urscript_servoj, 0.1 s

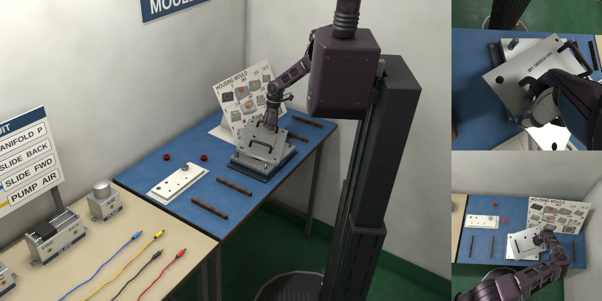R joints -20 65 -19 69 97 -44 -126, 222 -503 88, 14 -41 -90, -2 91 -42, 3, tips 9 15 104, 16 26 82, 4 35 55, -8 23 57, -16 25 69. Torso joints 934. Base. Camera 242 1108 1070, 10 -82 -57, -99 -11 0
servoj([-0.3553, 1.1286, -0.3402, 1.2009, 1.6942, -0.7622, -2.1909])
rq_move(246)
set_thumb([0.009, 0.015, 0.104])
set_index([0.016, 0.026, 0.082])
set_middle([0.004, 0.035, 0.055])
set_ring([-0.008, 0.023, 0.057])
set_little([-0.016, 0.025, 0.069])
set_torso([0.934])
set_base([0.000, 0.000, 0.0000])

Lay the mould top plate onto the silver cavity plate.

servoj([-0.3983, 1.1405, -0.2884, 1.2084, 1.7869, -0.7946, -2.2634])
rq_move(255)
set_thumb([0.011, 0.029, 0.103])
set_index([0.016, 0.025, 0.081])
set_middle([0.004, 0.036, 0.053])
set_ring([-0.008, 0.020, 0.050])
set_little([-0.014, 0.021, 0.064])
set_base([0.000, 0.000, 0.0001])
